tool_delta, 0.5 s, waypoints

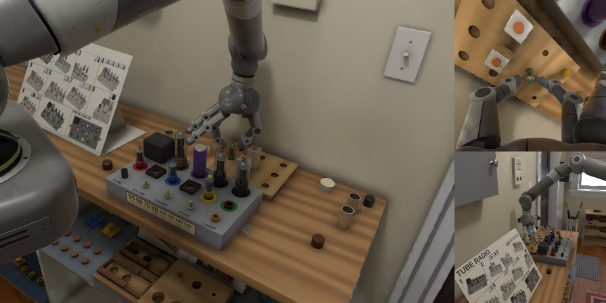R 55 536 927, -6 100 -1, -99 -6 -10, 30, tips 0 -28 176, 30 125 157, 0 26 178, -30 124 157. Base. Camera 610, 4 52 85, 100 -7 0

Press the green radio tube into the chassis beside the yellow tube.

R501499508500500500492t500505500i500500500m500496500r500500500
